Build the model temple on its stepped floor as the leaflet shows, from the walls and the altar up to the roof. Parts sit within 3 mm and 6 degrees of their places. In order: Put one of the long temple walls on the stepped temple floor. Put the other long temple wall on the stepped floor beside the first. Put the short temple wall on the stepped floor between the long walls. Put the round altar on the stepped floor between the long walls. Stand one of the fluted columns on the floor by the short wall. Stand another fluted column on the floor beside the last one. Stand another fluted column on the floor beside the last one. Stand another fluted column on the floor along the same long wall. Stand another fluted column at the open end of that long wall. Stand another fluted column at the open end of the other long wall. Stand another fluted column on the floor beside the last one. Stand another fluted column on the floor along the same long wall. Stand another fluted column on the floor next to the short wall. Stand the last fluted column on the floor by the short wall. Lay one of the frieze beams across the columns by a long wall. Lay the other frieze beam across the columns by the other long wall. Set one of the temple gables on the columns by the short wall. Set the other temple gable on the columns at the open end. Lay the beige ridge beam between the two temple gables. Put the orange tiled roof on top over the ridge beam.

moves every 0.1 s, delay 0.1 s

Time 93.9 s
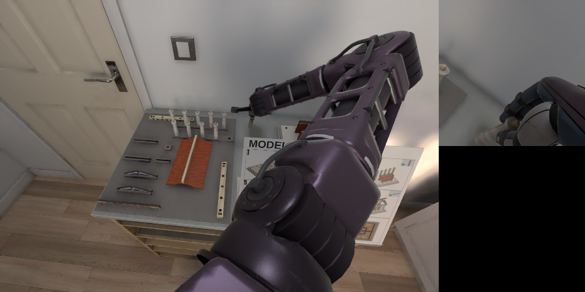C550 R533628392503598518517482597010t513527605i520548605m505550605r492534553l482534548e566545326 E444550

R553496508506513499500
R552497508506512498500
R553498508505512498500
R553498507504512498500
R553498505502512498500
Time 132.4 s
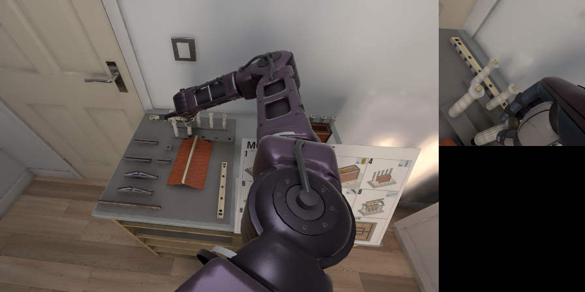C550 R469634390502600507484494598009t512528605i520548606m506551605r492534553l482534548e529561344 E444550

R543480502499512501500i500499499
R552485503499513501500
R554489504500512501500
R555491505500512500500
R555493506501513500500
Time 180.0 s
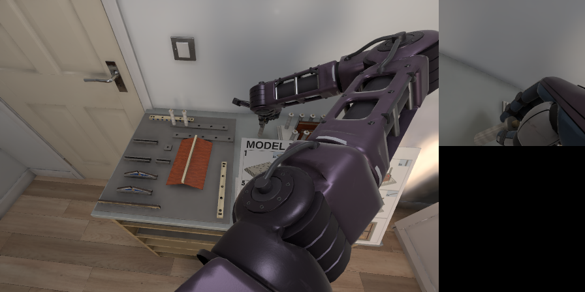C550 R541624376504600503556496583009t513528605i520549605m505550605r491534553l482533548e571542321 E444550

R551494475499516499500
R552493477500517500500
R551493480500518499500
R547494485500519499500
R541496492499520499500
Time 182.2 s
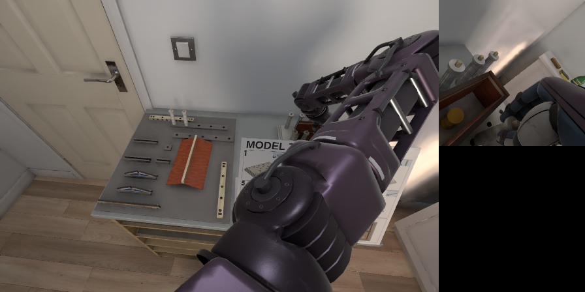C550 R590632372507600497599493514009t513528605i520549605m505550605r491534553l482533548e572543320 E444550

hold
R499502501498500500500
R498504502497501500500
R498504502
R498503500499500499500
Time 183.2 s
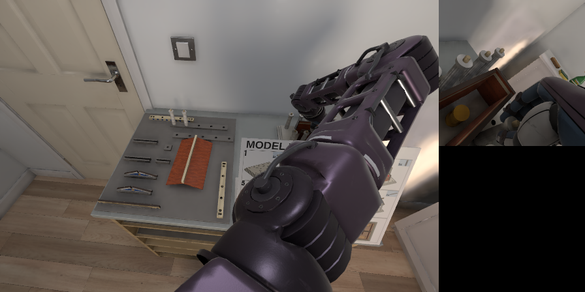C550 R589635373508599493599493514009t513528605i520549605m505550605r491534553l482533548e570546322 E444550

R499501499
R499502499t499502500i500499500
Rt500501500m500499500
Rt500499500i500501500m500501500
R499500500t500497500i500504500m500503500
Rt500495500i500506500m500506500
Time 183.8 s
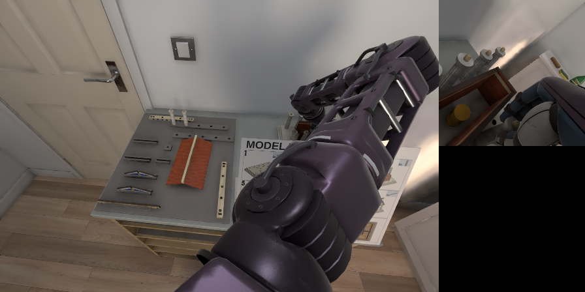C550 R590635373508599493599493514011t512527605i520549606m505551606r491534553l482533548e570546322 E444550

Rt500494500i500507500m500506500r500500501l500500501
Rt500496500r500500502
Rt500499500
Rl500500501
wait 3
R499495499
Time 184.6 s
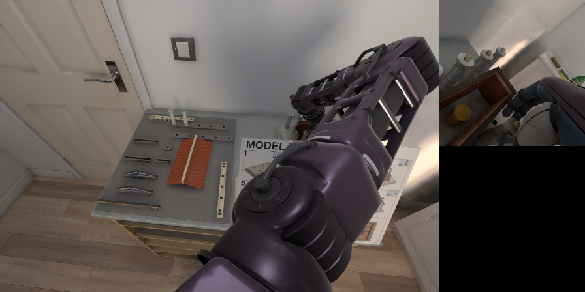C550 R590635373508599493599493514023t512522605i520557606m505557606r491534555l482533550e570547323 E444550

R499489499
R499483499
R497478499t500499500i500501500m500501500
R488476501500495501500e507492491
R478476504500490501500e504488492
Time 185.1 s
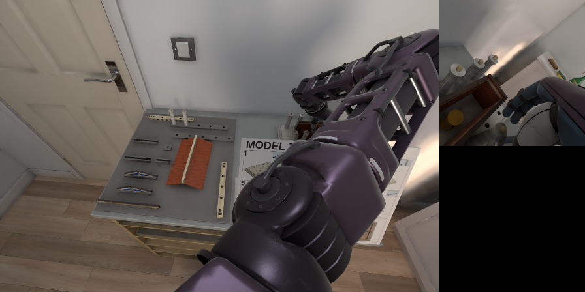C550 R589628373508599494599493515024t512521605i520558606m505558606r491534555l482533550e572543320 E444550

R464483509501486501500e497492501
R453491514501483501500e490495509
R447500517500482500500e486502515
R446507518500482500500
R447512518501482500500
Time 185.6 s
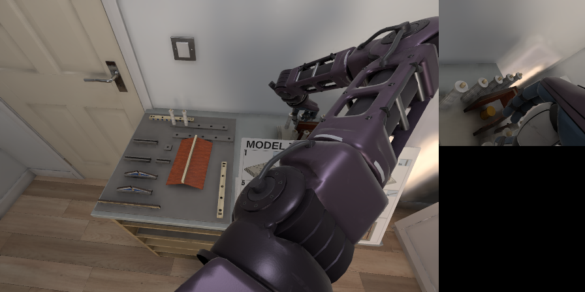C550 R568623379508600496591494541025t512521605i520558606m505558606r491534555l482533550e570540321 E444550

R449514517501481500500
R452515513501481500500
R456515511501482500500
R462512508500487501500
R471508506500491501500
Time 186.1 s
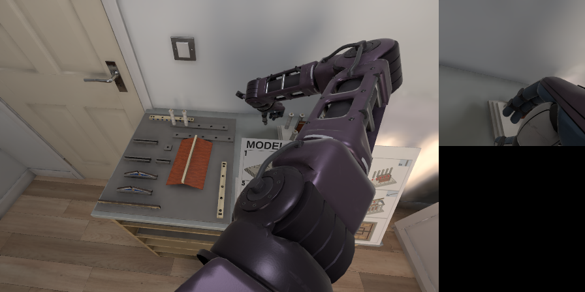C550 R544630387509600500573494568025t512521605i520558606m505558606r491534555l482533550e563549329 E444550

R484504503
R494501500
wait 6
R500499499
hold
hold
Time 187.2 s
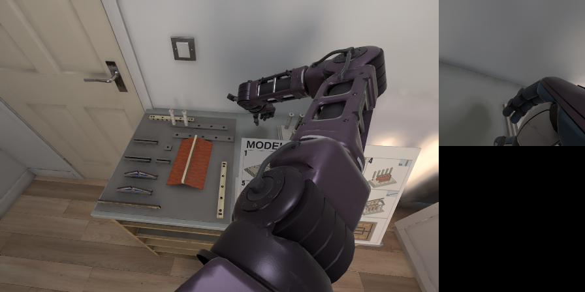C550 R539632388508600500570494571025t512521605i520558606m505558606r491534555l482533550e560553331 E444550

hold
B504502500
B515508500
B528516500
B539521500
B542523501
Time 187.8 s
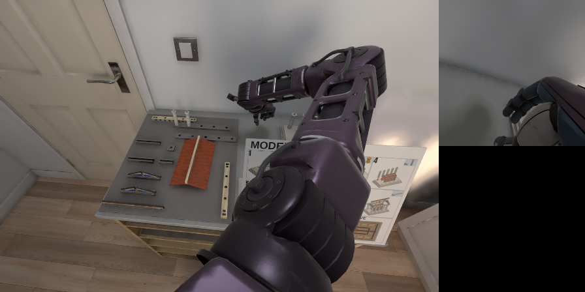C550 R537632388507600500570495571025t512521605i520558606m505558606r491534555l482533550e558553331 E444550

R498500500 B538521501
B527515500
B512507500
hold
hold
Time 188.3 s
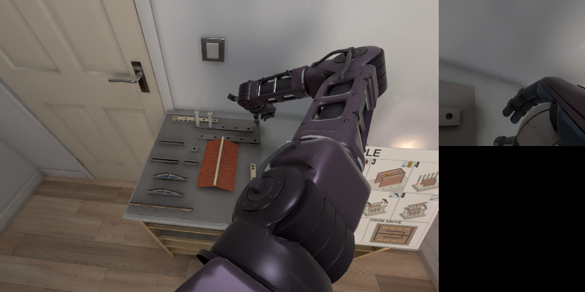C550 R540632388509600500570494571025t512521605i520558606m505558606r491534555l482533550e563553331 E444550

hold
hold
hold
hold
hold
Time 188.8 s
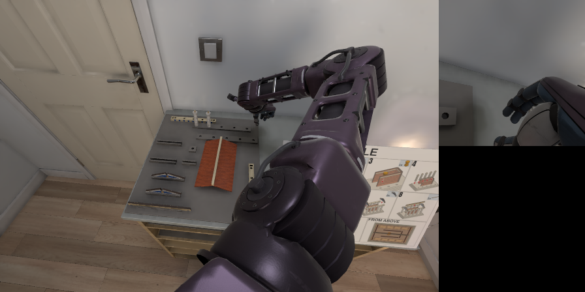C550 R539632388508600500570494571025t512521605i520558606m505558606r491534555l482533550e561553331 E444550

hold
hold
hold
R487497504500496503500
R475494508500492506500
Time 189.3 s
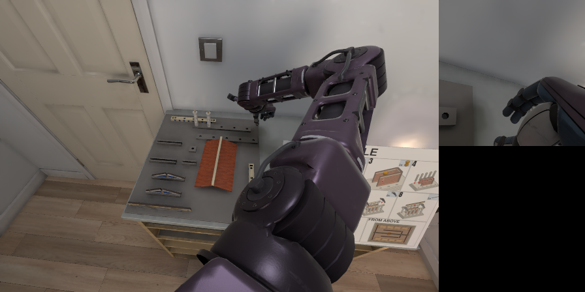C550 R538632388508600500569494572025t512521605i520558606m505558606r491534555l482533550e560553331 E444550

R464491513501487507500
R457490515502484507500
R451490517502481505500
R447491517503480502500
R445492517504481500500
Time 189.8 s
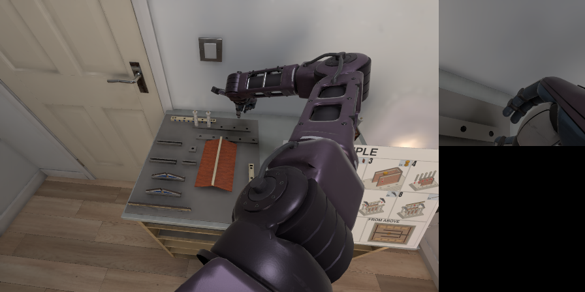C550 R517628396497600502548500588025t512521605i520558606m505558606r491534555l482533550e557557334 E444550

R446493515503481498500
R449496512503482496500
R453499510502483494500
R464504507501486494500
R476508504501490495500
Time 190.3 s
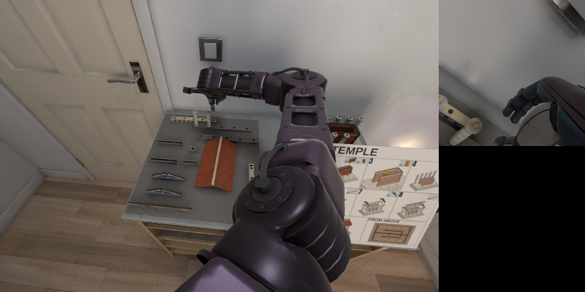C550 R492626404502600506518494598025t512521605i520558606m505558606r491534555l482533550e544568339 E444550

R488507501
R496502499500498500500
hold
R501499498500500500500
hold
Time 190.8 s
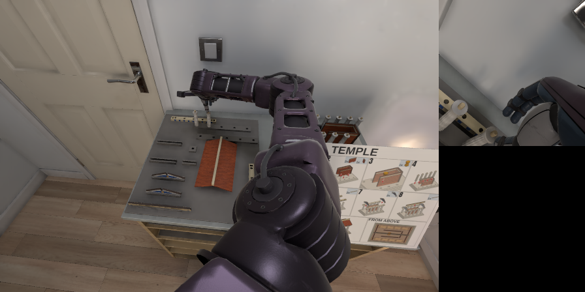C550 R488628405505600506511494599025t512521605i520558606m505558606r491534555l482533550e538572340 E444550

hold
R499508499
R499517499
R498521499
R499520499t501507500i500494500m500494500
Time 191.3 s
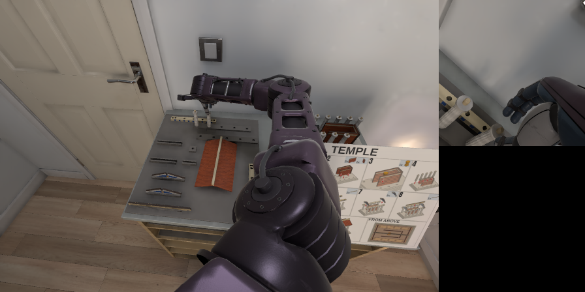C550 R488633404505600506511494599025t512521605i520558606m505558606r491534555l482533550e538573340 E444550

R500514499
R500508498t500507500i500493500m500494500
Rt500506500i500493500m500494500
R499501499t500506500i500493500m500494500
Rt500501499i500498499m500496499
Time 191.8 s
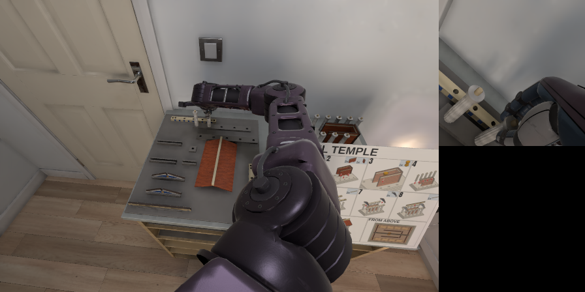C550 R487638404505600506511494599010t513528605i520550606m505551606r491534555l482533550e536576340 E444550

Rt500505498i499497498m500498498
R500499499i499498499r500500498l501500499
Rm500499499l501500498
hold
hold
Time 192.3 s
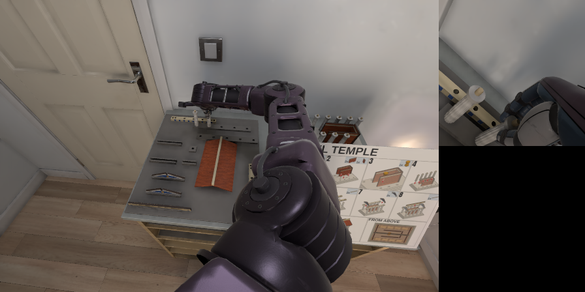C550 R487638404505600506511494599009t512529605i520549606m505550605r491534554l482533548e536576340 E444550

R500493499
R502486498500501501500
R510481496500503501500t501504499i500498499r500501499
R521480493498505500500
R536482488497508500500
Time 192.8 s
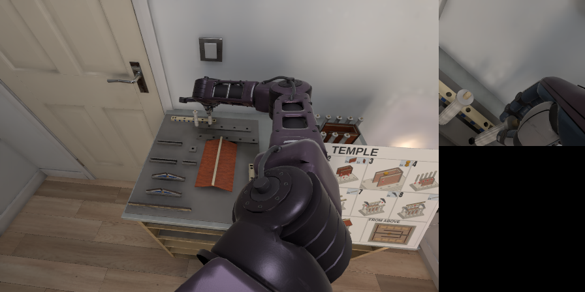C550 R490633404504600506514494599009t512528605i520549606m505550605r492534553l482533548e539574340 E444550

R547483484496511501500
R552484482497512501500
R553485481497512501500
R553487480497511501500
R552487479497511500500e528466481
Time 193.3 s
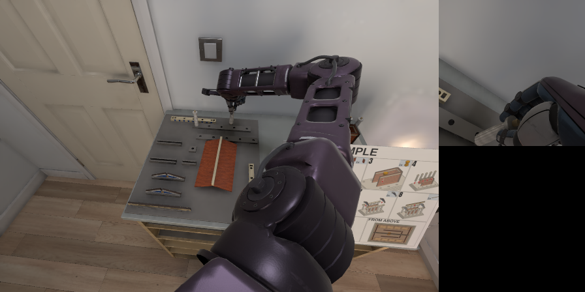C550 R514625396503600500532499595009t513529605i520549605m505550605r492534553l482533548e555559335 E444550

R552487479498511500500e527469478
R552488479498511501500
R552488479498511500500
R551488479499511500500
R551487479499511500500
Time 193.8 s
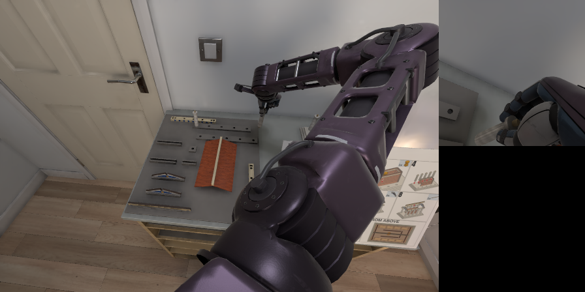C550 R541619385502600497550502587009t513529605i520549605m505550605r492534553l482533548e568542323 E444550

R551487480499511500500
R551488479500511500500
R551488480500511499500
R552488479500512499500
R552488480500512499500
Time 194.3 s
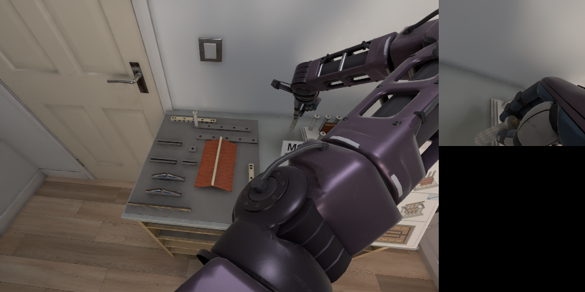C550 R568613375501600496566502575009t513529605i520549605m505550605r492534553l482533548e575529310 E444550

R552489481500512499500e509491477
R551489481500512499500
R552491482501512498500
R553492483501513498500
R553494485501514498500
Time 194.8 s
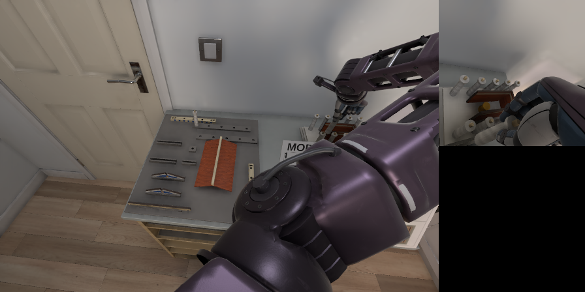C550 R596608365502600497581500559009t513529605i520549605m505550605r492534553l482533548e579524298 E444550

R552497488501515498500
R551505494500517497500
R546514500500518497500
R533527509500519496500
R519538516501518496500
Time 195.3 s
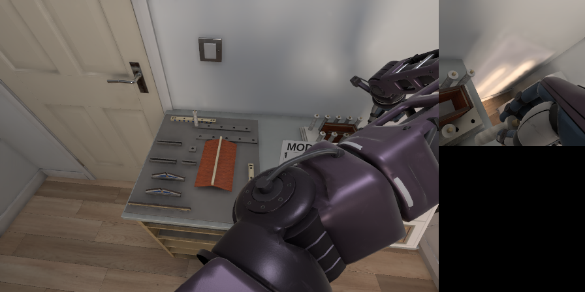C550 R622611362504600497594497533009t513529605i520549605m505550605r492534553l482533548e581529299 E444550

R505542517501514497500
R498540514500510497500
R496532508500506498500
R496523504
R497512501
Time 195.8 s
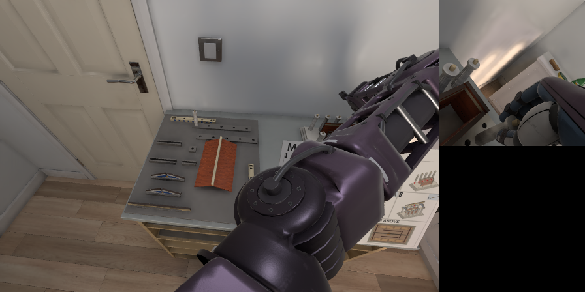C550 R626630368507600497599494514009t513529605i520549605m505550605r492534553l482533548e577546314 E444550

R497504500
hold
hold
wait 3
R497499499
hold
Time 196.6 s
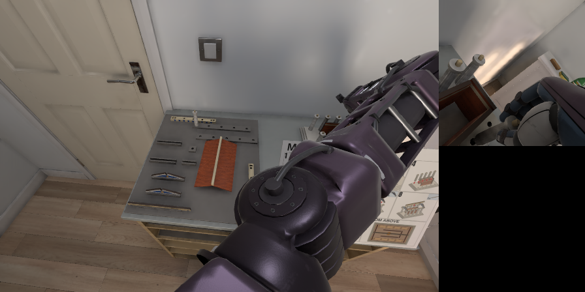C550 R625632368507600497599494514009t513529605i520549605m505550605r492534553l482533548e576549316 E444550

hold
hold
R498501501499501499500
R498503502
R497504502
R497503501
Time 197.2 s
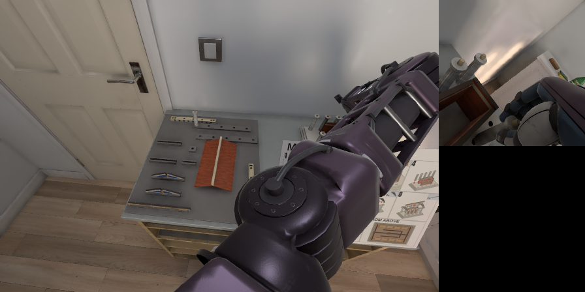C550 R625633369508600496599493513009t513529605i520549605m505550605r492534553l482533548e576550317 E444550

R498502499
R499502499
R498502499
hold
hold
